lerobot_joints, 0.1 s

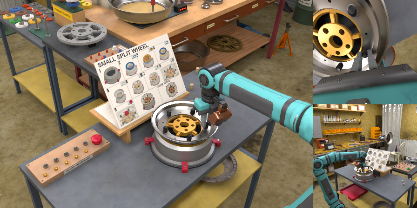R joints -9 -20 117 0 84 -168, 443 63 108, 0 0 -100, -4 -100 0, 17. Base. Camera -378 736 986, 70 -38 -60, -46 -89 2
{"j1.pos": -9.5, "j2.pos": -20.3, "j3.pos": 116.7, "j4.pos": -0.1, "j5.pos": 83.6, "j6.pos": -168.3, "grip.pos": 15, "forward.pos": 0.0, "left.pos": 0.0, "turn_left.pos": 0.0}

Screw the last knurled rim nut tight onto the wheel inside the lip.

{"j1.pos": -9.4, "j2.pos": -20.3, "j3.pos": 116.7, "j4.pos": -0.1, "j5.pos": 83.6, "j6.pos": -156.3, "grip.pos": 9, "forward.pos": -0.1, "left.pos": 0.0, "turn_left.pos": 0.0}
